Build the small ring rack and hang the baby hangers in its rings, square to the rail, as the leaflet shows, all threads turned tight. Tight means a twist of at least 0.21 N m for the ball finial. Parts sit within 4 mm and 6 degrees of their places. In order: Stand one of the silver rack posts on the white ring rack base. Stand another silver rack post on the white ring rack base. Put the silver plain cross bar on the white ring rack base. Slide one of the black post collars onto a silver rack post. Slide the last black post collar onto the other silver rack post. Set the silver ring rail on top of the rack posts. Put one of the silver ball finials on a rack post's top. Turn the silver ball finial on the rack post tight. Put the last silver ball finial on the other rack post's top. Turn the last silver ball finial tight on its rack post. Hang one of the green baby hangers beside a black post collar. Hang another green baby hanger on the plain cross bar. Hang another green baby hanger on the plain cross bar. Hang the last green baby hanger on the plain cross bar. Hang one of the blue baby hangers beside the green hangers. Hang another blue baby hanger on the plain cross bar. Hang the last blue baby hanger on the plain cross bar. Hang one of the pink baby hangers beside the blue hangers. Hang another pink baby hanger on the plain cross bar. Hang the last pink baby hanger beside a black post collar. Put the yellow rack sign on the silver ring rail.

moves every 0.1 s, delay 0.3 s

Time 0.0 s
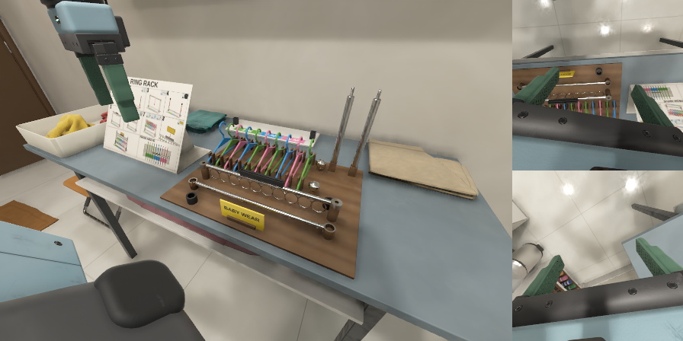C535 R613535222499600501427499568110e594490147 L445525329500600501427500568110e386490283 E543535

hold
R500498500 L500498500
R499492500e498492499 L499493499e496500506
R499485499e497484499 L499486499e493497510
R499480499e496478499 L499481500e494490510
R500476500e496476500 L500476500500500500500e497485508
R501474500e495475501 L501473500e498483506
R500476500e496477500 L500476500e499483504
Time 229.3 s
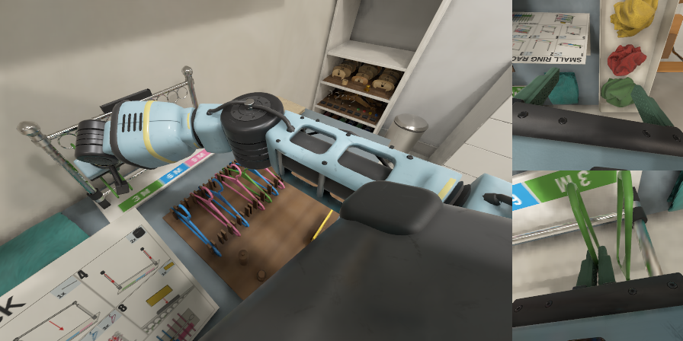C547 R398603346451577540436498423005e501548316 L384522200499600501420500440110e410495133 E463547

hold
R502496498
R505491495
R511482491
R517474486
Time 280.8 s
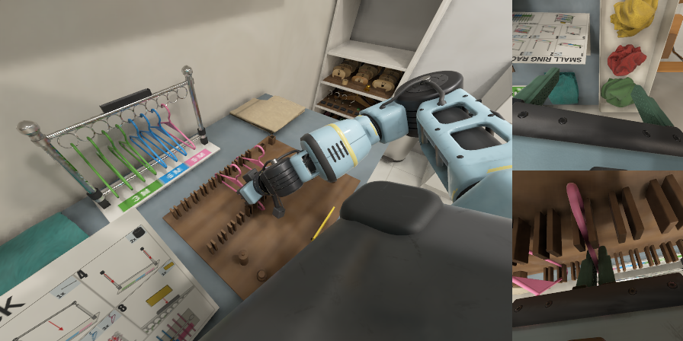C547 R489625345450577541435498424005e584547336 L384522200499600501420500440110e410495133 E463547

R500467500e506481498
R498460504e508476498
R494458511 Le502499500
R486460523500500499500
R476465535
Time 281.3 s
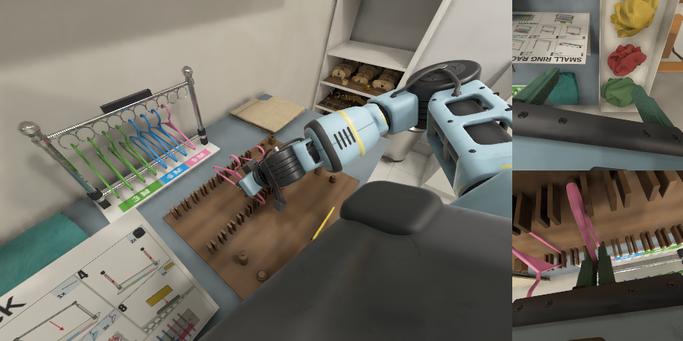C547 R489612345450577540435498424004e586539335 L384521200499600501420500440110e410495133 E463547

R468474542
R461480545
R459487543501499500500e459490506
R460493538
R466496530
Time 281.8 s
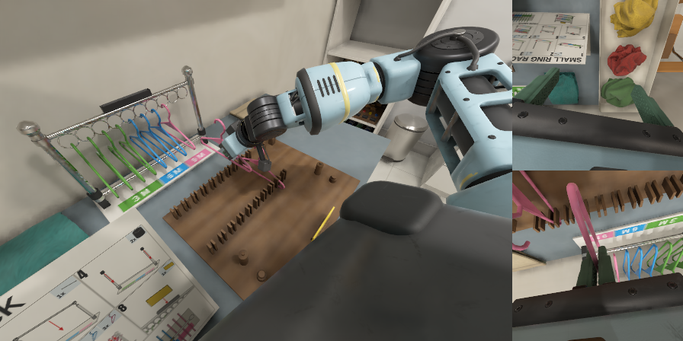C547 R475595363451577540435498424004e576530337 L384522200499600501420500440110e410495133 E463547

R477498519
R488500510
R496500504
hold
hold
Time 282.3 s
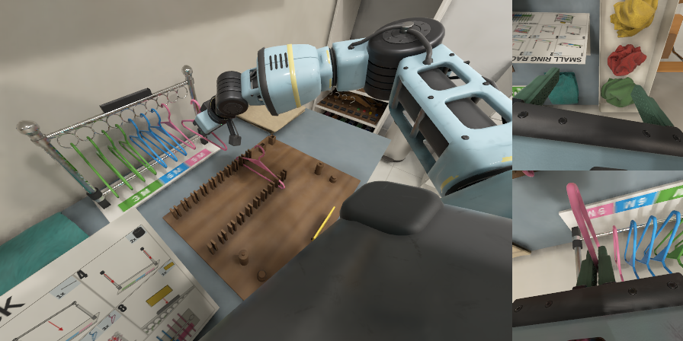C547 R460593377450577540436499423004e560529339 L384521200499600501420500440110e410495133 E463547

hold
hold
R500501500
hold
R500501500
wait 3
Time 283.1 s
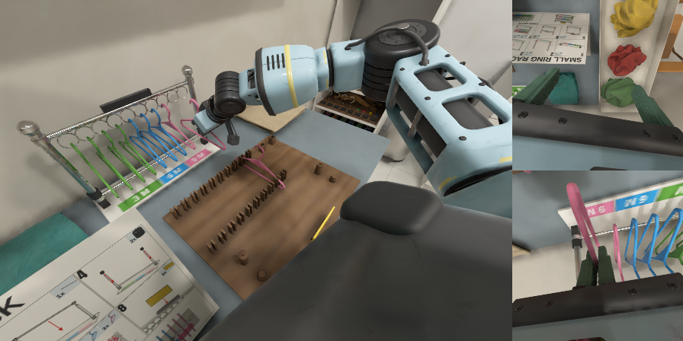C547 R460593377450577540436499423004e559529339 L384521200499600501420500440110e410495133 E463547

R495503504
R489506509
R480508516e476504499
R473507523
R471505524
R474503521
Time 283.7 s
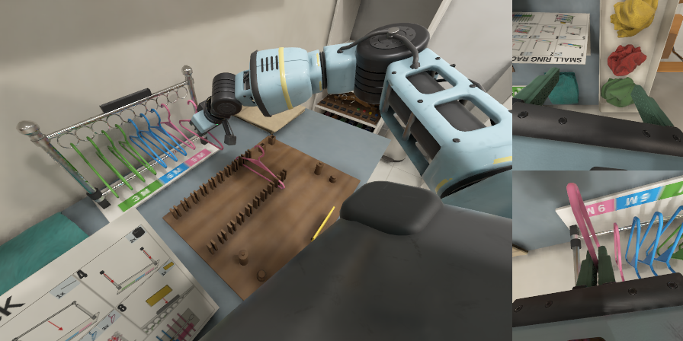C547 R455595381450577540436498423004e553531339 L384521200499600501420500440110e410495133 E463547

R478502518
R483503515
R486506512
R488507510
R493510506
